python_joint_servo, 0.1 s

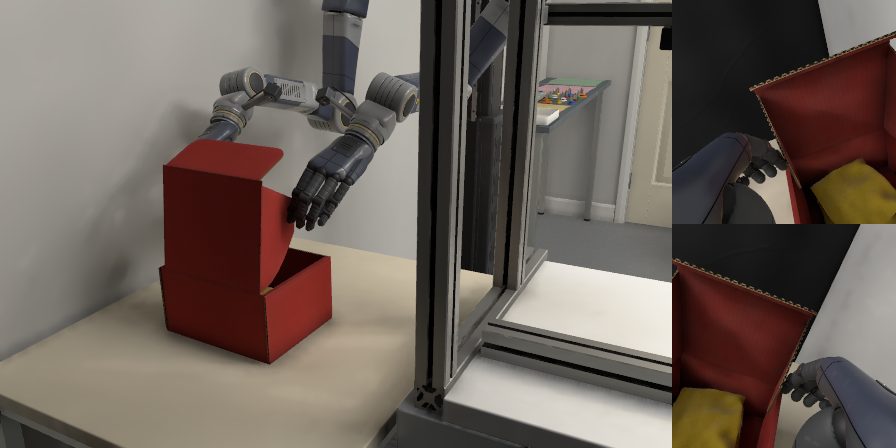R joints 13 17 -8 88 17 -54 6, 593 -195 200, 24 29 -92, 97 -15 21, 74, tips 15 2 124, 21 92 126, 4 92 125, -13 92 121, -27 92 108. L joints -64 39 70 80 -17 -45 -1, 599 -4 199, 22 -31 -93, -98 -9 -20, 75, tips 15 -1 124, 21 -91 126, 4 -92 125, -12 -92 122, -27 -90 109. Torso joints 742. Base. Camera 1452 559 549, -81 -49 -34, -51 86 -3
right.servo_j([0.228, 0.290, -0.137, 1.539, 0.301, -0.947, 0.098])
right.gripper.move(0.074)
right.move_thumb(0.015, 0.002, 0.124)
right.move_index(0.021, 0.092, 0.126)
right.move_middle(0.004, 0.092, 0.125)
right.move_ring(-0.013, 0.092, 0.121)
right.move_little(-0.027, 0.092, 0.108)
left.servo_j([-1.122, 0.688, 1.217, 1.388, -0.300, -0.794, -0.020])
left.gripper.move(0.075)
left.move_thumb(0.015, -0.001, 0.124)
left.move_index(0.021, -0.091, 0.126)
left.move_middle(0.004, -0.092, 0.125)
left.move_ring(-0.012, -0.092, 0.122)
left.move_little(-0.027, -0.090, 0.109)
torso.move(0.742)
base.move(0.000, 0.000, 0.000)

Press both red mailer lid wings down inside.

right.servo_j([0.234, 0.270, -0.137, 1.540, 0.317, -0.934, 0.074])
right.move_thumb(0.015, 0.003, 0.124)
right.move_index(0.021, 0.091, 0.126)
right.move_middle(0.004, 0.091, 0.125)
right.move_ring(-0.013, 0.091, 0.121)
right.move_little(-0.027, 0.093, 0.108)
left.servo_j([-1.140, 0.661, 1.235, 1.396, -0.258, -0.776, -0.039])
left.move_index(0.021, -0.091, 0.125)
left.move_little(-0.028, -0.094, 0.107)
